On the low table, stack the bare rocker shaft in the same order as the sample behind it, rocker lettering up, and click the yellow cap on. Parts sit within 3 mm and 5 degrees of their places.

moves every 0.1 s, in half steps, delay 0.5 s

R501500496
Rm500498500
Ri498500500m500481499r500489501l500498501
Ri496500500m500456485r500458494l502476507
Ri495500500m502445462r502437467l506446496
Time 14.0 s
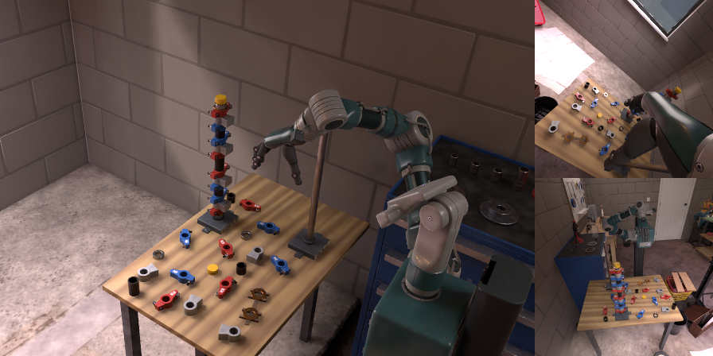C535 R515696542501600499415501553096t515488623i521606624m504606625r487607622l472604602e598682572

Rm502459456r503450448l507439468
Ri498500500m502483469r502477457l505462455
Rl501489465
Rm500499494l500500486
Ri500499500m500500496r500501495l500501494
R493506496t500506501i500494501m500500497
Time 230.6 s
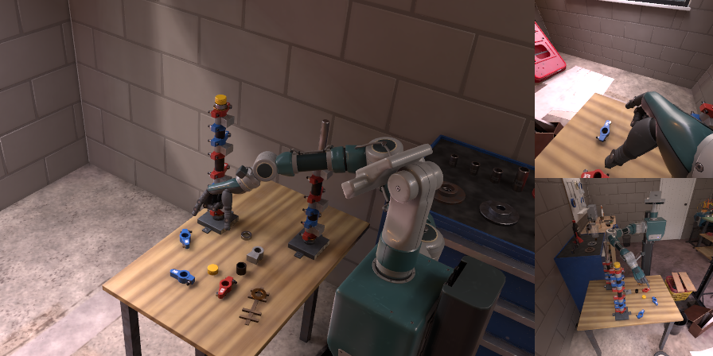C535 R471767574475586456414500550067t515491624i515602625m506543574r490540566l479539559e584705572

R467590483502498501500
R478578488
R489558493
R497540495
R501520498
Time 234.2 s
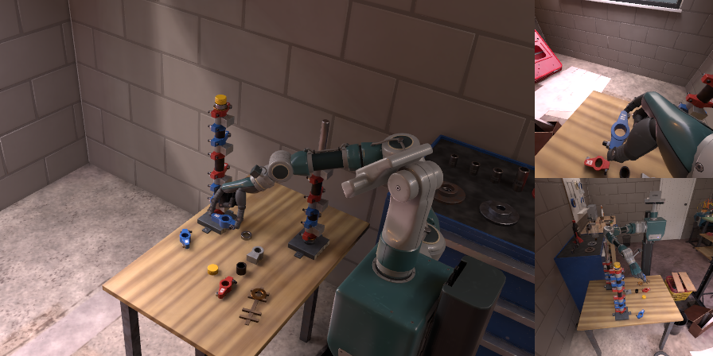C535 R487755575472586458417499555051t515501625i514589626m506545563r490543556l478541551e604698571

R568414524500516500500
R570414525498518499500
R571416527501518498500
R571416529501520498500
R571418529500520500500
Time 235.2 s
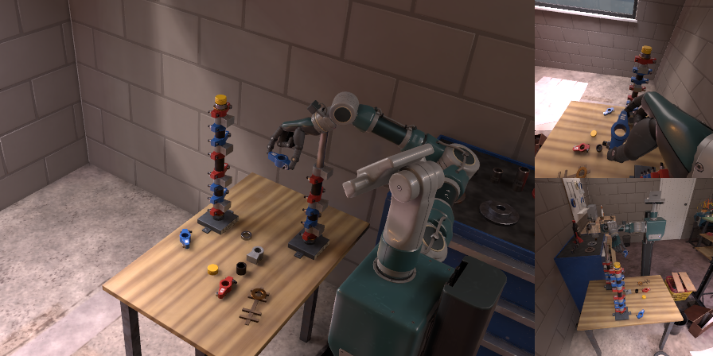C535 R525708591461586469437499578051t515501625i514589626m506545563r490543556l478541551e632700561

R585452548501522498500
R585466552501520498500
R577488552500516500500
R560506545500514500500
R528514526501512498500
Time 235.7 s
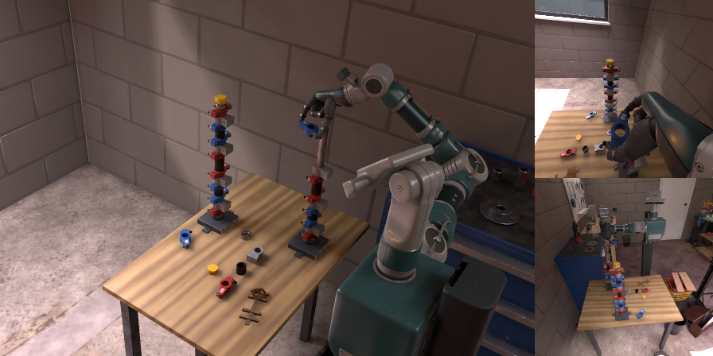C535 R546690602455586478454499589051t515501625i514589626m506545563r490543556l478541551e635701559

R498514508501508498500t500523500i502478499l500501500
hold
hold
hold
hold
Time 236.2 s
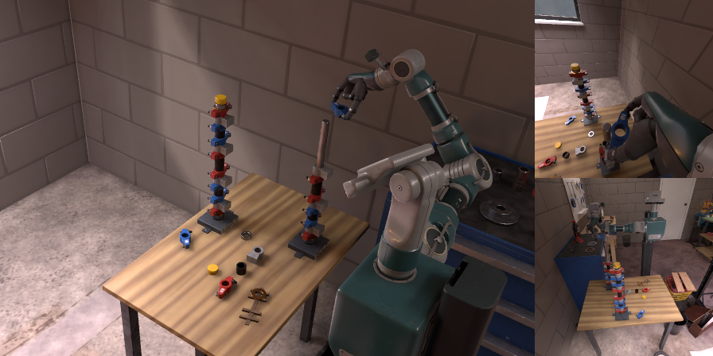C535 R562687614452586484467500594051t515501625i514589626m506545563r490543556l478541551e638703557

hold
R479498492
R462500488
R452504485
R456508486
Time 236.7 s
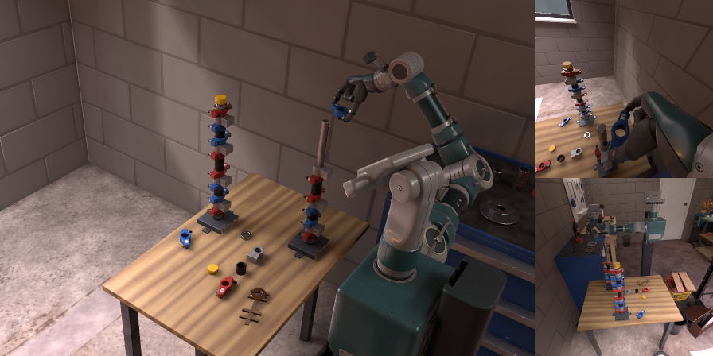C535 R561689615453587485469500595051t513501625i515589626m506545563r490543556l478542551e638703557

R470508488t503522500
R486506492
R495506495
R499508496
R501512496
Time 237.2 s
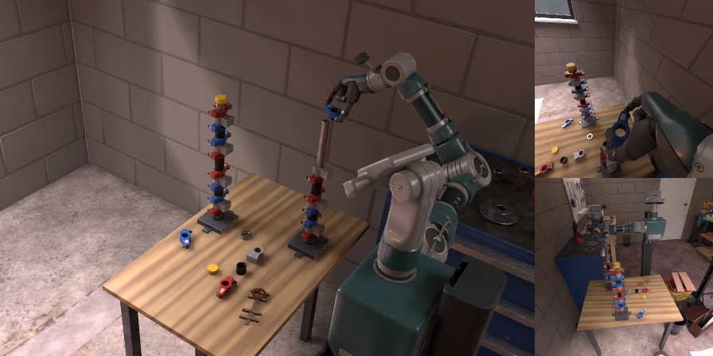C535 R552690613453587485469500595051t513501625i515589626m506545563r490543556l478542551e636701559

R501516496500502500500
R501528496500510500500
R501540496500518500500
R503544495500526500500
R503542495499532502500
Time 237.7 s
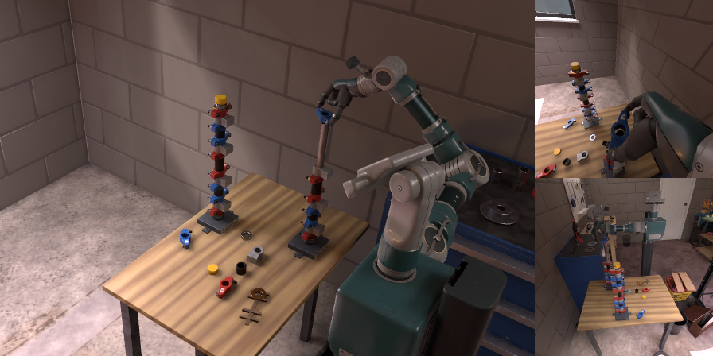C535 R550693612453587485469500595051t515501625i515589626m506545563r490543556l478542551e636702559

R503540495501534502500
R503538495500536500500
R502536494500536500500
R502534494500534500500
R504534493500534500500
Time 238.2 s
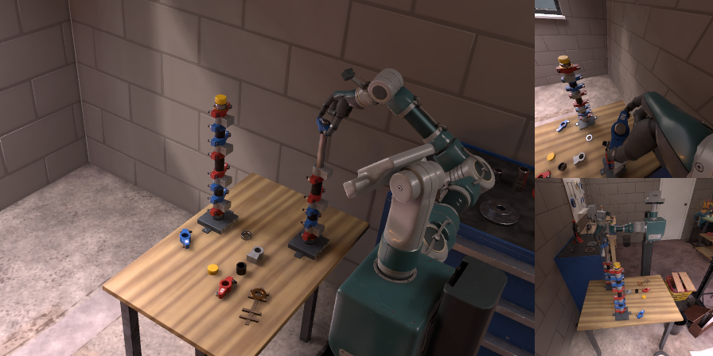C535 R551702612451587492484500599051t515501625i515589626m506545563r490543556l478542551e640705556

R502534492500536500500
R502536494500536500500
R502536494498536499500
R502538492499534498500
R502540492501534498500
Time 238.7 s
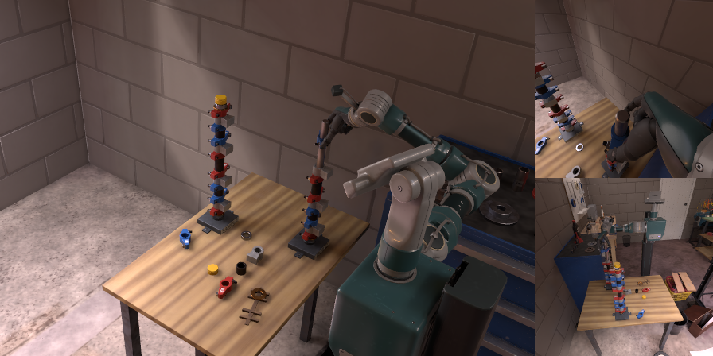C535 R552713612451586510520500598051t515501625i515589626m506545563r490543556l478542551e642706555

R502538494500530500500
R500536494500524500500
R501526496500514500500
R501516496
R501506496
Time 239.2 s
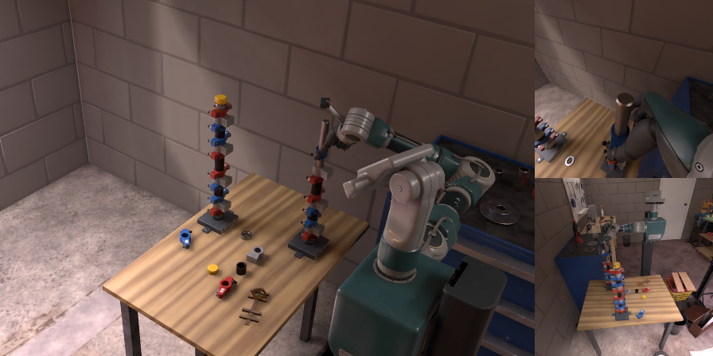C535 R552723612456587524548500588051t515501625i515589626m506545563r490543556l478542551e638705557

hold
R501502498498500499500
hold
hold
R497500497t500517500i501483499
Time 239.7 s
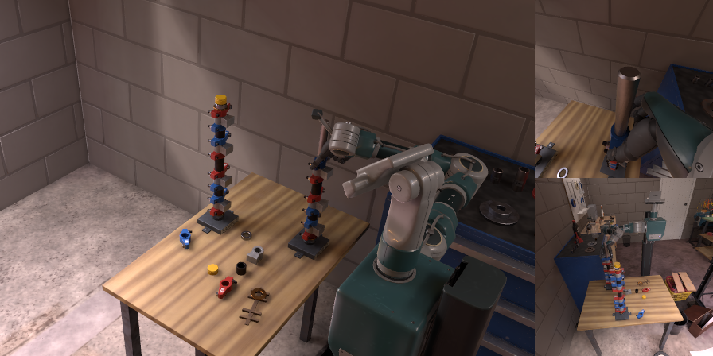C535 R553730611460586531560499580051t515501625i515589626m506545563r490543556l478542551e636704559

Rt500506500i500494500
R496500499500500500500t500499500i500501500
R497498497t501499500
Rt501498501i500501501
R501496496t500498501i500502501
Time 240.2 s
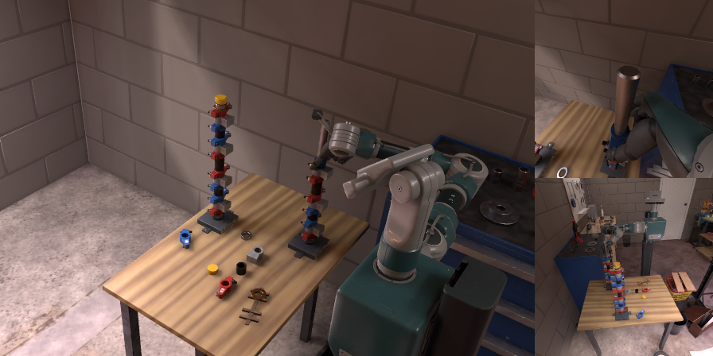C535 R553730611460587530560500580051t515501625i515589626m506545563r490543556l478542551e636704559

R511488490t500497500i500503500
R522476479t500499500
R532468459501496498500i500505499m500499505r500498503l501498503
R538466444499494498500t500499499m500500506r500496505l500499503
R529476439500494500500t500499499i500504500m500500506r500499505l500499504
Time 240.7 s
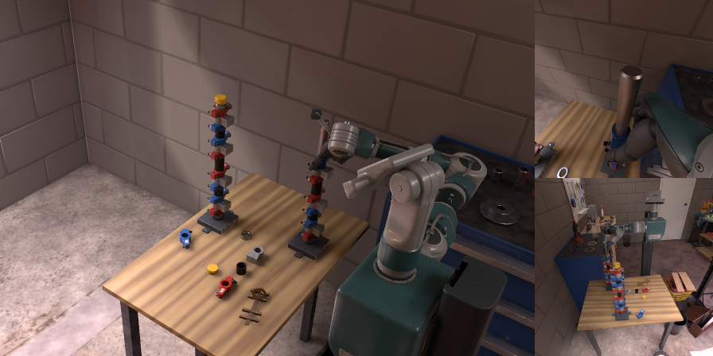C535 R552730611461587530561500580056t515498625i515592626m506545563r490543556l478542551e635704559

R515490446501494502500t500498499m500500506r500499503l500499502
R505498466m500499505r500500502l501498504e514514487
Rm500499504r500500502e504512493
Rr500500502l501499504
Rr500500502l500500502
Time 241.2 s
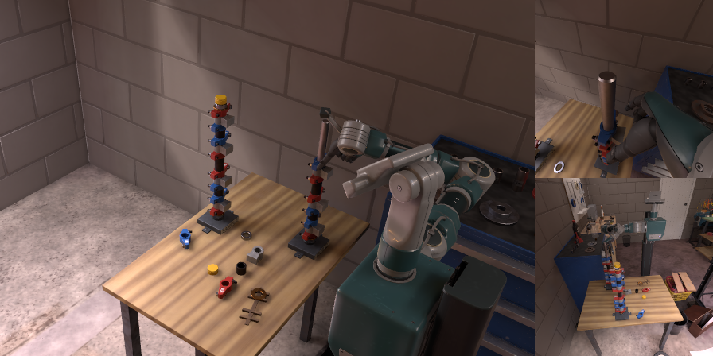C535 R559724603460587529558500581060t515496625i515598626m506545568r490540560l478541554e642706554

Rr500500502
Rr500500502
hold
hold
R499498498
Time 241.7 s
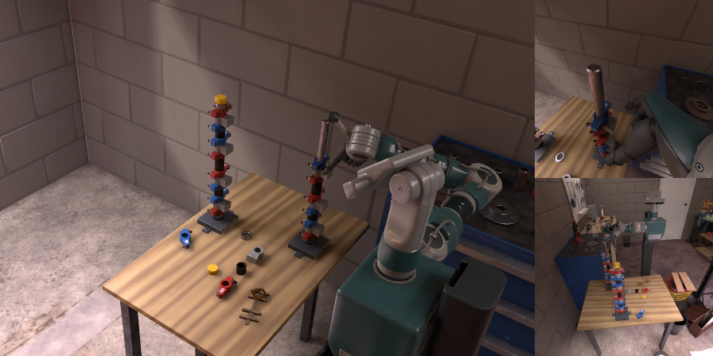C535 R560723597459587528557500582062t515494624i515599626m506544574r490541563l479539559e644708553

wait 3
R487504486500494500500t500506500i500497500
R471510476499486498500t500511500i500492500
R450524462499480496500t500512500i500491499
R433538455497478495500t500511500i500491499
R424554459497476495500t500511500i500490500
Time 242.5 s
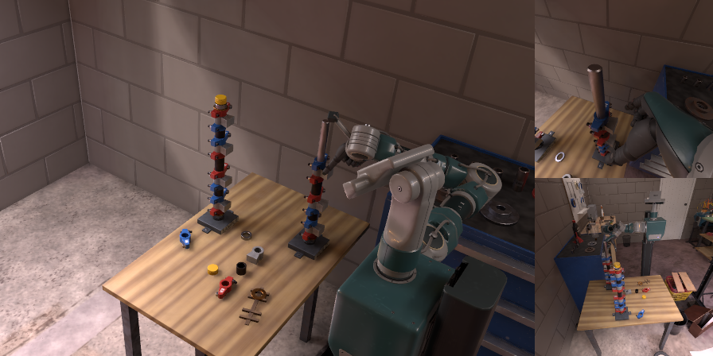C535 R560723597459587528557500582062t515494624i515599626m506544574r490540566l478539559e643708553

R426568468499476498500t500502500i500498500
R430576475501476498500t500508499i500491500m500500499r500500499l501500499
R434580482500476500500t500502500i500496500m500500501r500500501l501500500
R435582487500478500500t500503500i500495500m500500501
R437586489499478502500t500505500i500494500m500500499r499500500e460500518
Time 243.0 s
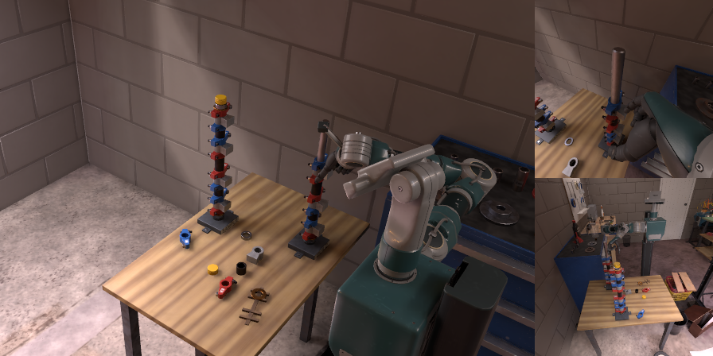C535 R546732588458589520541500591040t515510625i515586625m506544574r490540566l478539559e637705558

R439586490499478502500t500514498i501485498m500500497r500500497l500500498e456500517
R439584488501478502500t500499500i500501500m500500499r500499500l500500501e451502520
R438584485501480502500m500500501r500500501l500500501
R438584485501480504500m500500502
R438584485501480504500
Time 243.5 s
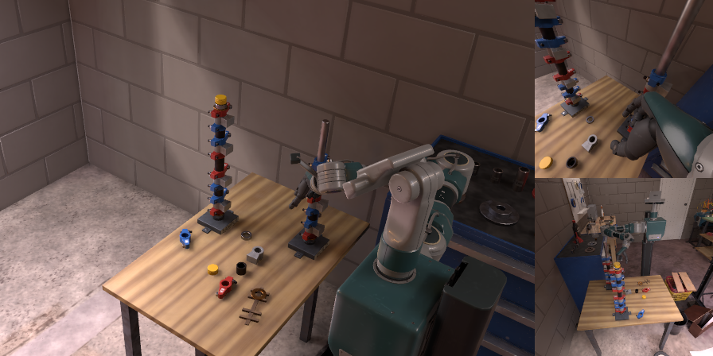C535 R529752584456589511523500597031t515515624i515579626m506544575r490540566l479539559e625704564

R440584484501480504500
R443588483501482504500e433528511
R448588484501482504500
R461582490501484504500
R477574494499488502500
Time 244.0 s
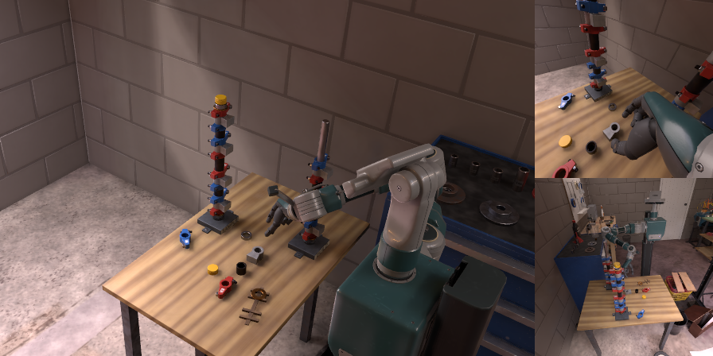C535 R512775580453588502504500600031t515516624i515578626m506543574r490540566l479539560e609707570

R488556497
R496536499
R500518500502500501500e492504500
hold
hold
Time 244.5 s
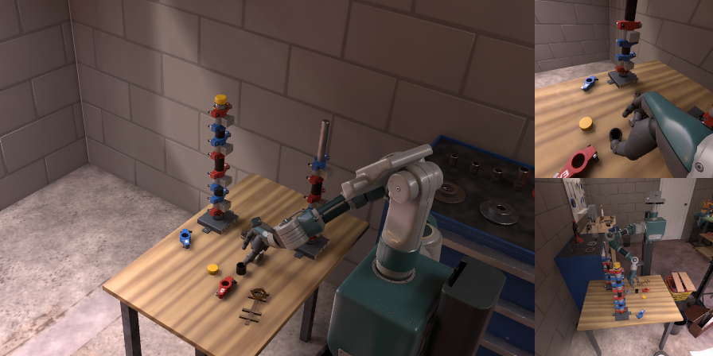C535 R499798576451587494487500599031t515515624i515579626m506543574r490540566l479539560e595716571

hold
R501500498t500504500i500497500
R501502498t500509500i500491500
Rt500513500i500488500
R501500498t500511500i500487500
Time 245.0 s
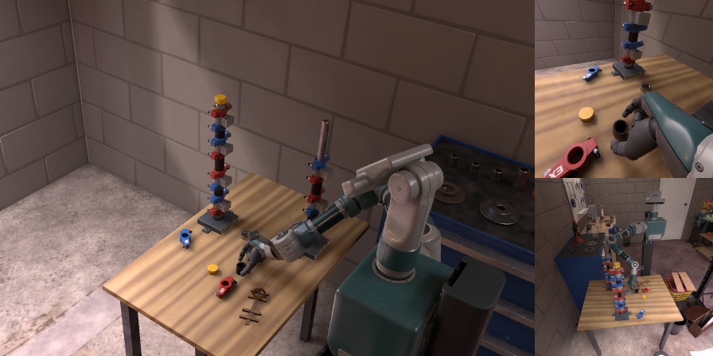C535 R498806576451587493486500599031t515515624i515579626m506543574r490540566l479539560e593718571

Rt500507500i500494500
Rt500503498i501495498m500500499r500500499l500500499
Rt501511497i502488496m500500497r500500497l500500497
Rt502518494i503481493l501500497
Ri502483495m500500497r500500497
Rt501520494i502482494m500500497r500500497l501501497
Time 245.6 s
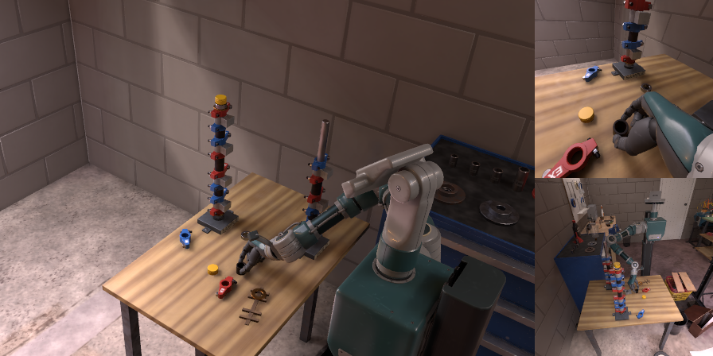C535 R498806577451587493486500599015t515526625i515568626m506543574r490540566l479539560e592719571

Rt501519495m500500497
R499494498m500500497r500500497l500500498
R501478496m500500497r500501497l500500498
R503454497
R509426498m500500497r500501497l500501498
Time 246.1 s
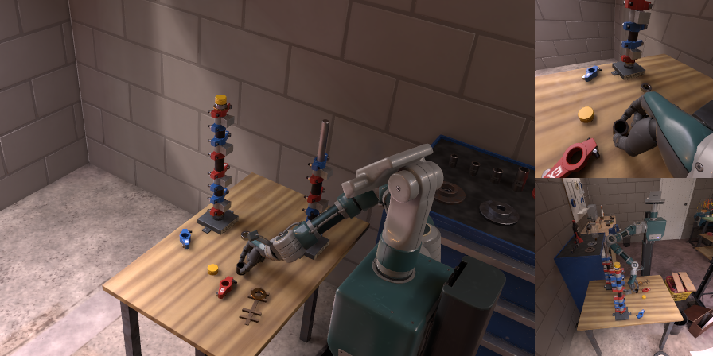C535 R498806577451587493486500599013t516527624i515566625m506544571r490540563l479539557e592719571

R517404498e549456501
R534398497500498500500e569454496
R551400497m500501498r500501499l500501499e582458489
R563408498500498500500e596470480
R568412500e603482472
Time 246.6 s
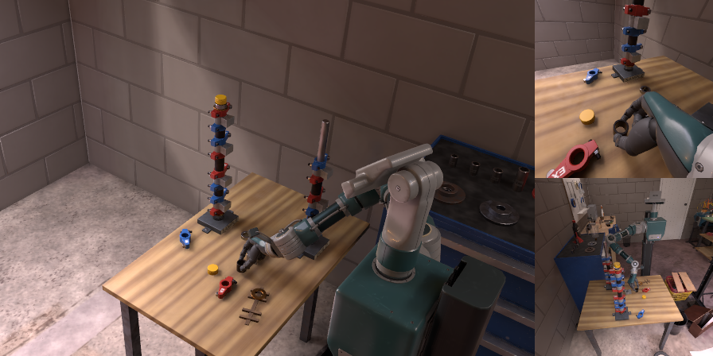C535 R499800576451587493486500599013t515527624i515566625m506544566r490541559l479540553e596715571

R574416503500498500500r499501499e610492461
R575418506500496500500
R574418510
R573416513
R572416517500498500500e581524439
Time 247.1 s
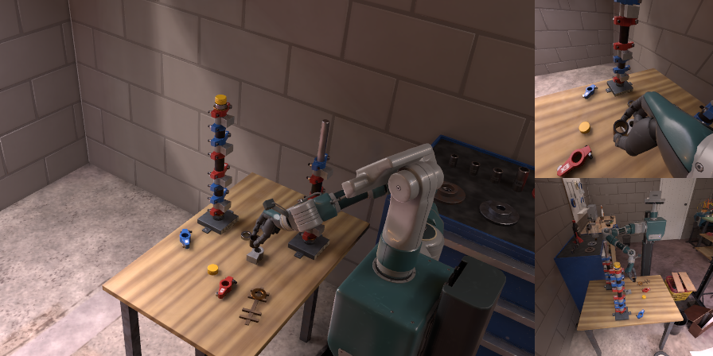C535 R511774576451587493485500599014t515527624i515566625m506545563r490542556l478541551e619706567

R569416521
R566416526500498500500
R565414530500498500500
R562414531500498500500
R559412534500496500500e515516481
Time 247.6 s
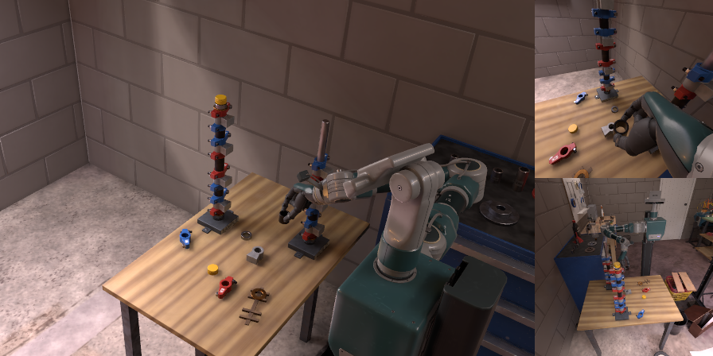C535 R531752579451587492483500599014t515527624i515566625m506545563r489542556l478541551e644708553

R554412537e503514495
R551410541501496498500
R544410545501496498500
R537410549500494500500
R529408553500494500500
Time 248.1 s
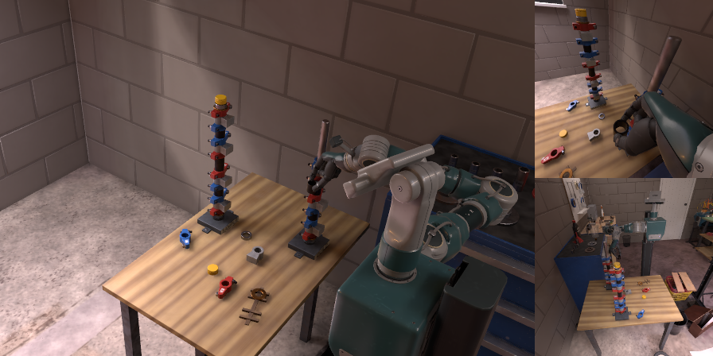C535 R548729587450586490481500598014t515527624i515566625m506545563r489542556l478541551e653713544

R520410555500492500500
R508418554502490501500
R498432547502490501500
R488454530500492500500
R482476514
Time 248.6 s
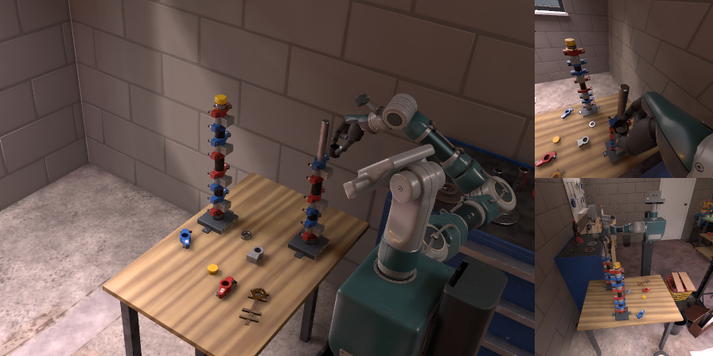C535 R561703602451586487476500597014t515527624i515566625m506545563r489542556l478541551e648710549

R487490503502498499500
hold
hold
hold
R486498492
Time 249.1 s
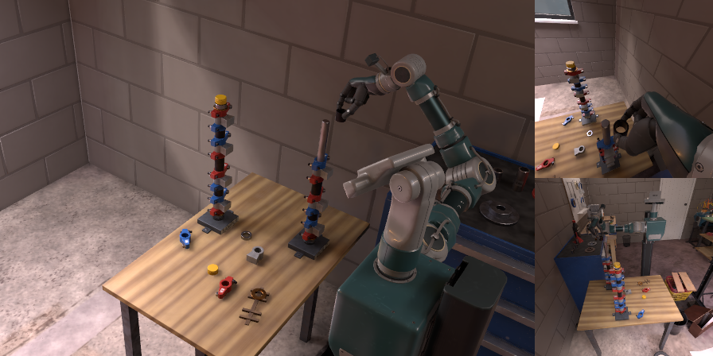C535 R560688612452586483468501595014t515527624i515566625m506545563r489542556l478541551e638702558

R472500488
R464504486
R468506487499500502500
R478506490
R490506491
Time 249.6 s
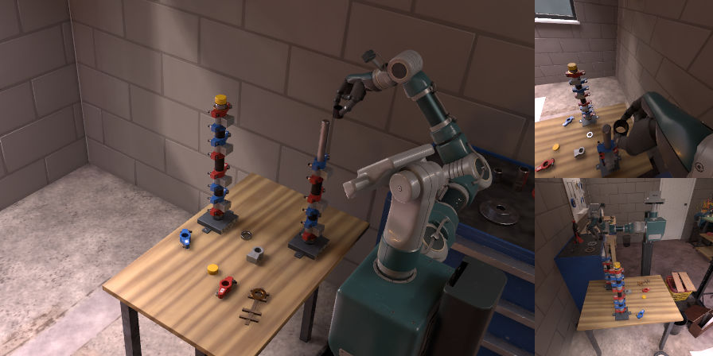C535 R559687613453587484468500595014t515527624i515566625m506545563r489542556l478541551e637702558

R495506495
R499508496
R501510496
R501514496
R501528496
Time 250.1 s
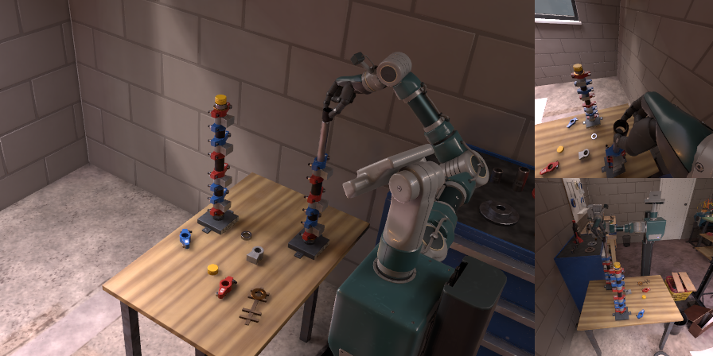C535 R551689610452586484468500595014t515527624i515566625m506545563r489542556l478541551e635701559

R501546496
R501572496
R501590496
R501592496
R499582496
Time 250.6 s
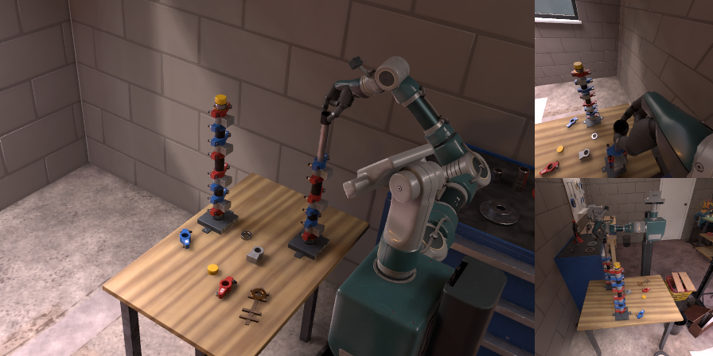C535 R551693610452586484468500595014t515527624i515566625m506545563r489542556l478541551e638703558

R499562496e515516483
R501542496e506516491
R501524498
R501514496
hold
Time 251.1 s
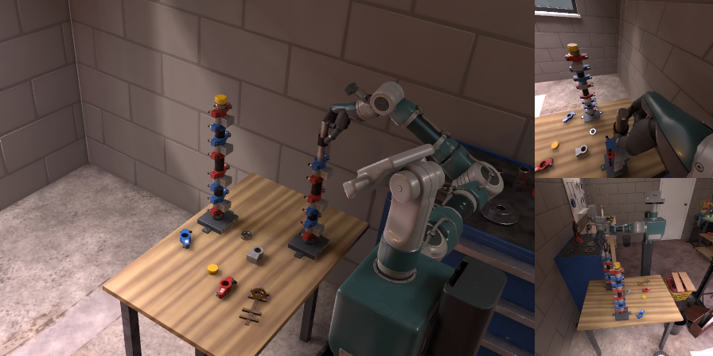C535 R551714610452586483468500595014t515527624i515566625m506545563r489542556l478541551e646707551

hold
hold
Rt501510498i501491498
Rt499500500i500500501
R499498496t500499500i500501500
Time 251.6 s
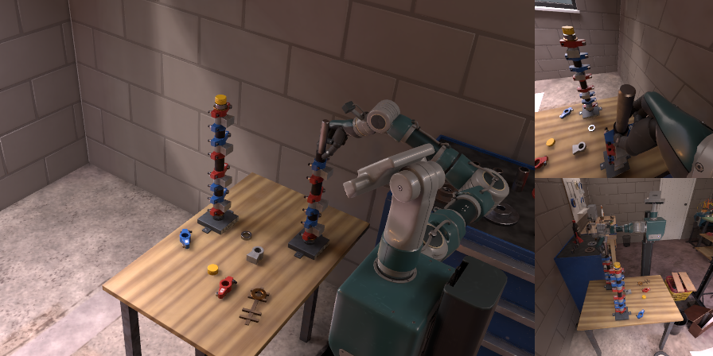C535 R551723610452586484468500595014t515527624i515566625m506545563r489542556l478541551e648709550

Rt500498500i500501500
Rt500498500i500501499
R501494496t500497500i500502500
R507482498500504500500t500492500i500509500m500499504r500500503l500499502
R513466497500508500500t500489500i500512500m500498507r500499504l501498505
R526454497499518502500i500509500m500498507r500498507l500499504
R539448494499526504500m500500506
R561448489500530506500m500501505r500501503l500500502
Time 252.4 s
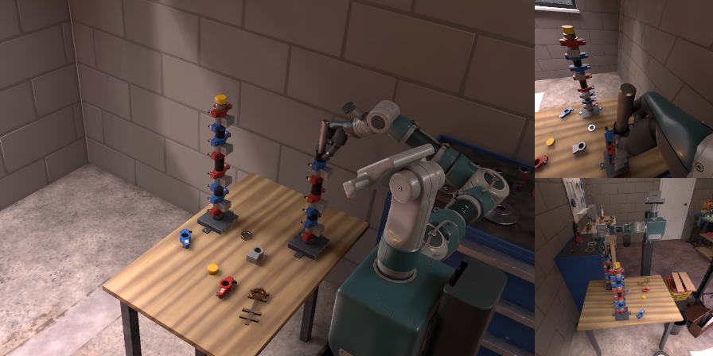C535 R552722610452586484468500595019t515523624i515570625m506545563r489542556l478541551e647709550

R580450486500532508500r500500502
R593454486500530508500r500500502l501500502
R597458487499528510500e529532462
R596460489499528510500r500500502l501500502
R595460492499526510500
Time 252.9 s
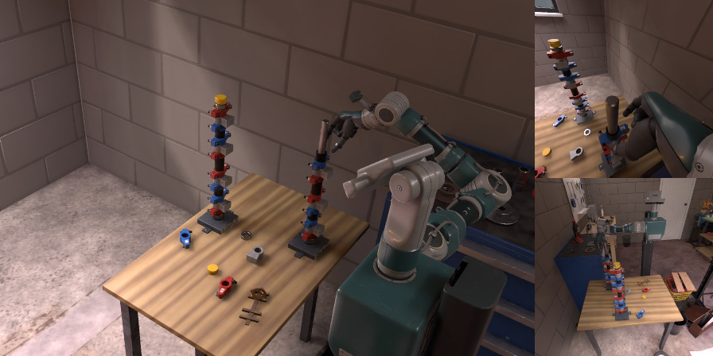C535 R560711610448585492485500599034t515513624i515581625m506543572r490541563l478540556e650710547

R595460501500526508500
R590456512500528506500l500499501
R577450529501532504500
R558444547500534500500e479478534
R529440564499532496500
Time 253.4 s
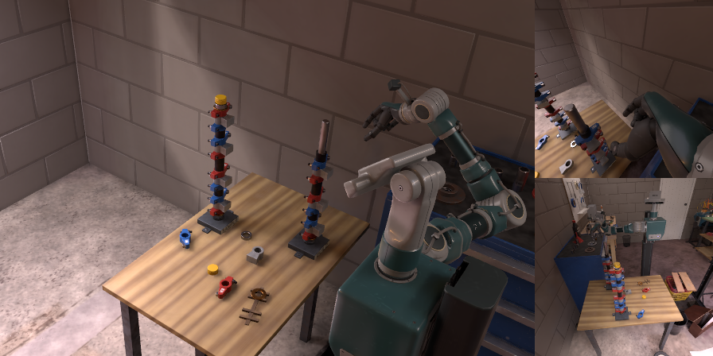C535 R585700608440579508512500599034t515513624i515581625m506544574r490541566l479540559e658717537

R500438577498530491500
R478438583495528488500
R466440582493524488500
R456446577493524486500
R457452569493524488500
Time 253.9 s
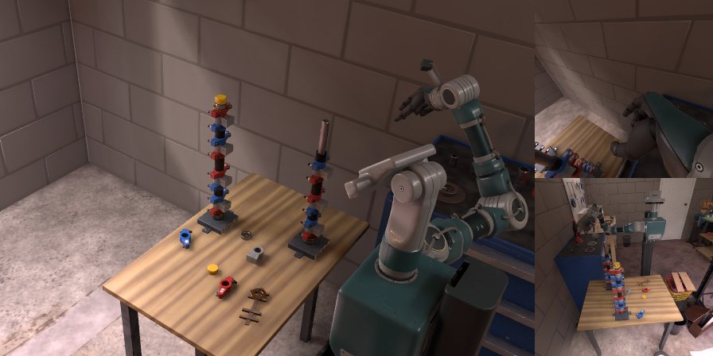C535 R605684621443578526542501591034t515513624i515581625m506544574r490541566l478539560e655713542

R464462550496522491500
R475474531498520493500
R488486513
R495494503501504498500
hold
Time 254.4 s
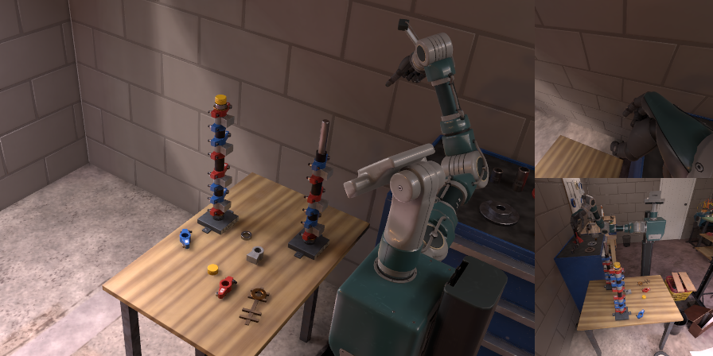C535 R597670642458585531561502579034t515513624i515581625m506544574r490541566l478539560e630697562

hold
R499498496 B500500501
B502500508
B506499522
B510499539
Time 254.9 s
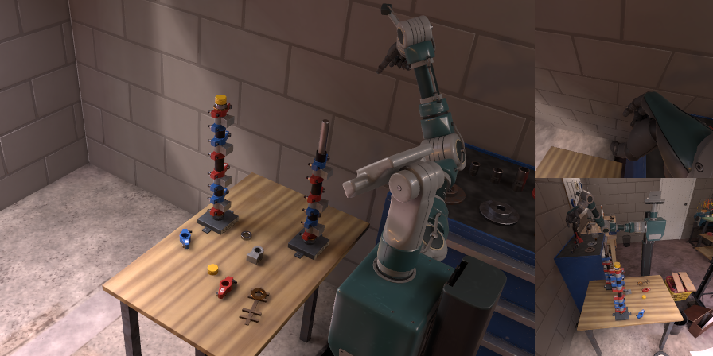C535 R595668645462586533567500574034t515513624i515581625m506544574r490541566l478539560e621692565

B514499553
B517499562
B519499569
B520499572
B519499571
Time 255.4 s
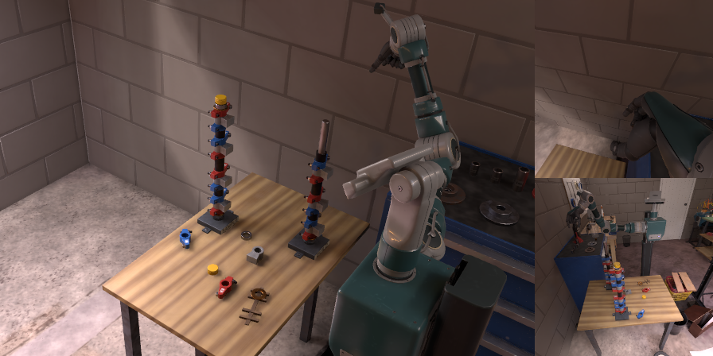C535 R582668647460586531562500578034t515513624i515581625m506544574r490541566l478539560e613692569

B517499566
B515499558
B512499546
B509499532
B504500516
